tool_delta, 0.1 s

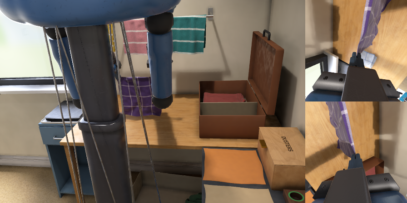R -13 457 1498, 1 87 48, 15 -48 87, 2. L -245 457 1537, 15 87 46, -15 48 -86, 2. Base. Camera 1516, -3 38 92, 100 8 0

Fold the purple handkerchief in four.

R500481488499500500499 L501519489500500499498 B500500500
